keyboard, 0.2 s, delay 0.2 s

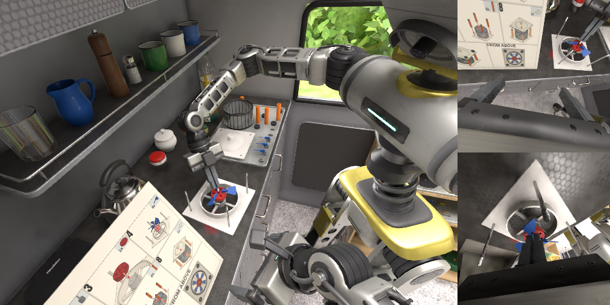R -87 556 486, 25 90 -37, 83 0 56, 3. L 11 488 206, -52 77 38, 59 0 81, 110. Base. Camera 1491, -5 66 75, 100 8 0

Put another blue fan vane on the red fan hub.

R> z15
